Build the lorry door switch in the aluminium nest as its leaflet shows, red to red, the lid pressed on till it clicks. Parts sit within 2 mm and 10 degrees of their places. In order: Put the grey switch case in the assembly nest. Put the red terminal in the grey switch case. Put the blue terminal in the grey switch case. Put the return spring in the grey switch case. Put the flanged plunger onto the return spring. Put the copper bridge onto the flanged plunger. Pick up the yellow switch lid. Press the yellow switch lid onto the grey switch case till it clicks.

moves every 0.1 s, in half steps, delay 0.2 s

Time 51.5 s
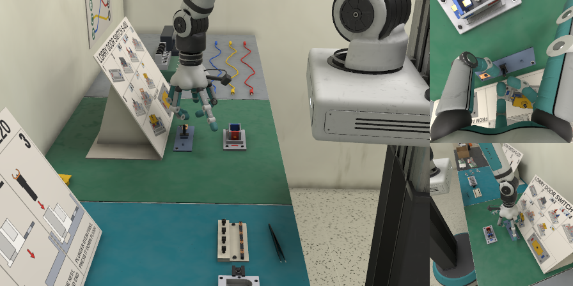C525 R483636587500600499401500483021t500481633i613463629m511515632r489515633l392465634e525487553

hold
hold
hold
R501508498t500501500r501499500l495498495
R501520498500498500500t500503498i499500501m498498498r502498498l496499496
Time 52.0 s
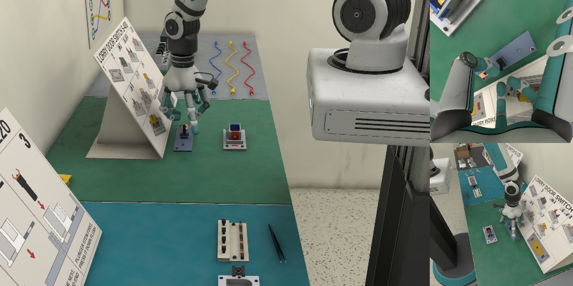C525 R479637587500600500400500501021t500481633i613463629m511515632r489515633l392465634e522489553

R503528499t500501500i500500499m499500500r501500500l495498495
R503528499499498502500t500502499i499500501m499498499r501498499l496499497
R503520499t500503498i497501503m498497498r502497498l499500499
R503512499t500500501i502499498m500500501r500500501l496499496
R501506498
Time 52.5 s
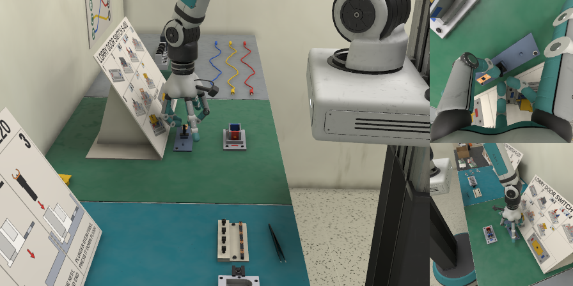C525 R479643587500600500400500500018t500483632i611464631m510514632r490514632l391465633e520493555

hold
Ri502500498
Rt500502500m499499500r501499500
Rt500505500m497496500r503496500
Rt500505500
Rt500505500m497496500r503496500
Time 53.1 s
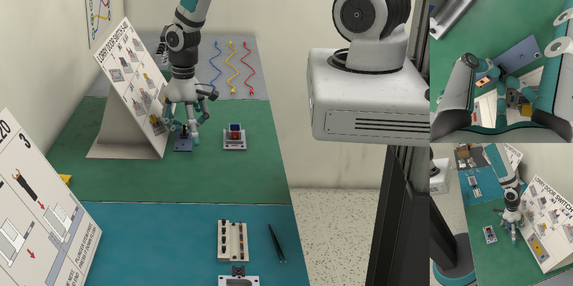C525 R479645587500600500400500500017t500484633i611464631m510514633r490513633l387463629e519494556

Rt500505500m497496500r503495500
Rt500505500m497496500r503495500
Rt500501499m499499499r501499499
Rt500503497i502499498m499498498r502498497l502500502
Rt500505495i499500501m498497496r503497495l505501504
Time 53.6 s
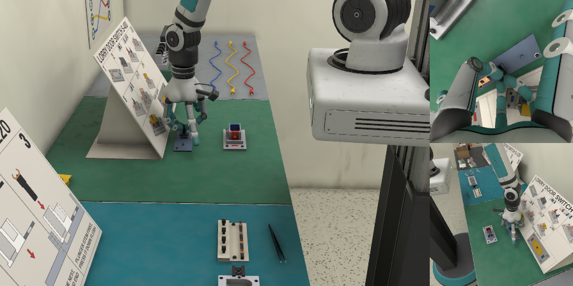C525 R479645587499600500400499500004t500490634i610464632m506509634r494508634l387463629e519494556

Rt500506495i495501504m497496496r504495495l506502505
R503496499i493502506l506502505
R503492499i493502505r503496496l506502505
R502486501i494502504l506502505
R500478500i495502503l506502504
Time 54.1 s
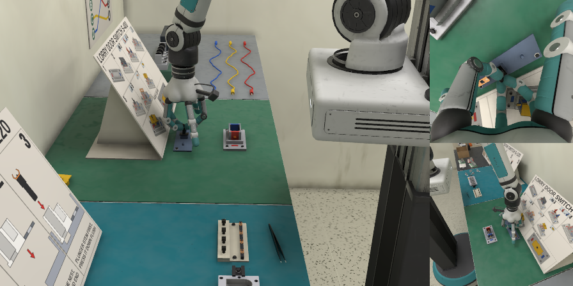C525 R479645587500600500400500500004t500491632i606465635m506508632r494508633l393465634e519494556

R501474498i494502504l506502504
R504474498i493502504l506502504
R503476499i494502504l507502504
R502484501l507502504
Ri497501501l505502503
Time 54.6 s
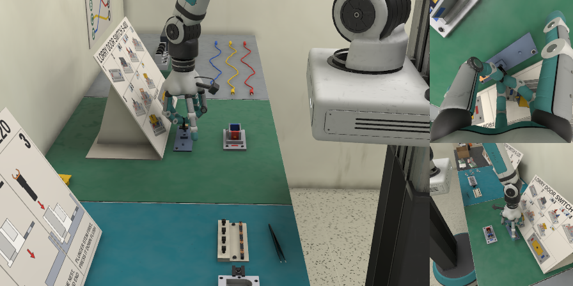C525 R479640587499600500400499500004t500491632i596469642m506508632r494508633l402468640e522490554

Ri499500500l504502502
Ri499500500
R504498498i497501501l502501501
R513494499499500497500
R525488497498500496500
R548488495494500494500
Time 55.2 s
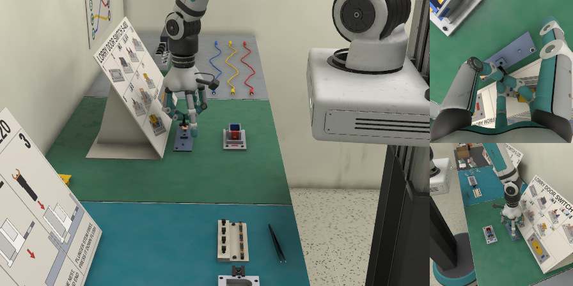C525 R480638587500600500400500500004t500491632i591470644m506508632r494508633l410471645e523489553

R570492495491500492500
R589496495488502490500
R596498495487502487500
R591500495487500487500
R578500493489500488500
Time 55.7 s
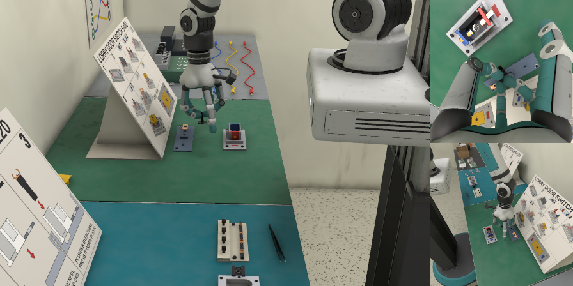C525 R494636586506600493400506500004t500491632i589471645m506508632r494508633l411471645e528486555

R557502494492500490500
R534504498494500494500
R517502499
hold
hold
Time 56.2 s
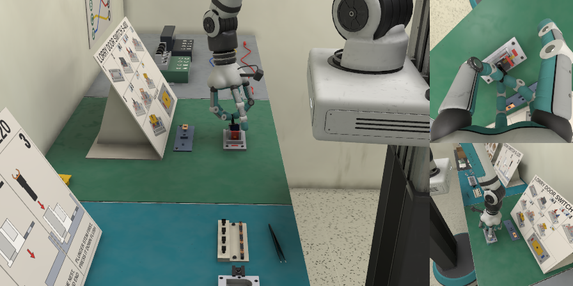C525 R512637585515598484401515499004t500491632i589471645m506508632r494508633l411471645e534485559

hold
R501506498
R503510499
R500508500503502499500
R498504499
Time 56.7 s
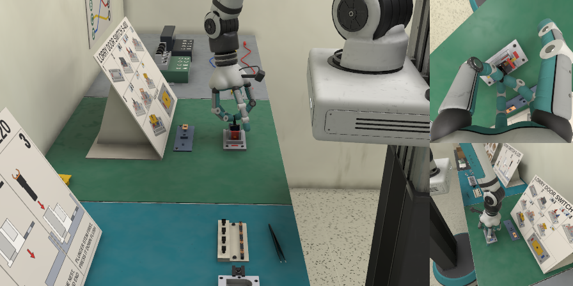C525 R513638585515597484401515499004t500491632i589471645m506508632r494508633l411471645e534485559

R499502497501500503500
R501502498498500506500
R504504500497502512500
R507506500497502519500
R508504498498502522500
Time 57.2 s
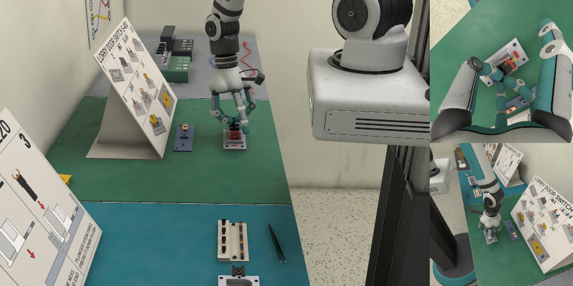C525 R512639585512598484401513500004t500491632i589471645m506508632r494508633l411471645e533486560

R507502500500502519500
R506502502501500510500
hold
hold
R502500501
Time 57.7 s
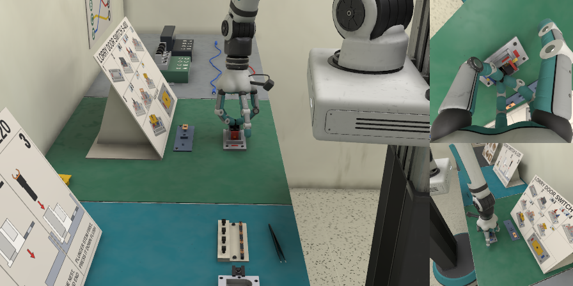C525 R514640585498598483400498501004t500491632i589471645m506508632r494508633l411471645e538485563

R502500501502500501500
R501500498506500502500
R500500496513500501500
R503500492520500499500
R503500492520502499500
